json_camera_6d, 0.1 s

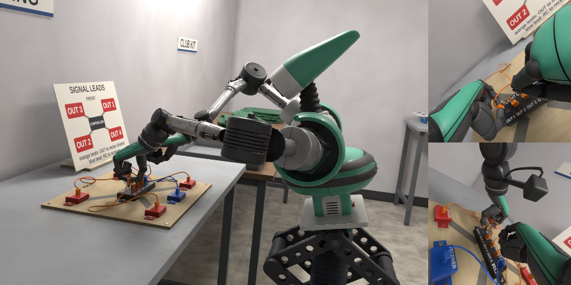R -180 82 1325, -39 92 -2, -77 -34 -53, 0, tips 26 80 93, 21 92 126, 6 43 74, -10 40 66, -21 39 59. L -244 117 1243, -10 98 18, 96 15 -25, 0, tips 18 -36 106, 19 -55 108, 7 -45 62, -10 -43 56, -22 -42 51. Base. Camera 419, 8 -98 -19
{"right": {"position": [-0.180, 0.082, 1.325], "rotation": [0.494, 0.195, -0.847, -0.775, -0.343, -0.531], "gripper": 0.000, "thumb": [0.026, 0.080, 0.093], "index": [0.021, 0.092, 0.126], "middle": [0.006, 0.043, 0.074], "ring": [-0.010, 0.040, 0.066], "little": [-0.021, 0.039, 0.059]}, "left": {"position": [-0.244, 0.117, 1.243], "rotation": [0.271, -0.150, 0.951, 0.957, 0.146, -0.249], "gripper": 0.000, "thumb": [0.018, -0.036, 0.106], "index": [0.019, -0.055, 0.108], "middle": [0.007, -0.045, 0.062], "ring": [-0.010, -0.043, 0.056], "little": [-0.022, -0.042, 0.051]}, "base": [0.000, 0.000, 0.000]}

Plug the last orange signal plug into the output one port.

{"right": {"position": [-0.180, 0.082, 1.325], "rotation": [0.494, 0.195, -0.847, -0.775, -0.343, -0.531], "gripper": 0.000, "thumb": [0.026, 0.084, 0.087], "index": [0.021, 0.094, 0.127], "middle": [0.006, 0.044, 0.074], "ring": [-0.010, 0.041, 0.066], "little": [-0.021, 0.039, 0.059]}, "left": {"position": [-0.244, 0.125, 1.243], "rotation": [0.270, -0.150, 0.951, 0.957, 0.149, -0.248], "gripper": 0.000, "thumb": [0.021, -0.058, 0.092], "index": [0.024, -0.034, 0.091], "middle": [0.007, -0.045, 0.062], "ring": [-0.010, -0.044, 0.055], "little": [-0.021, -0.041, 0.051]}, "base": [0.000, 0.000, 0.000]}
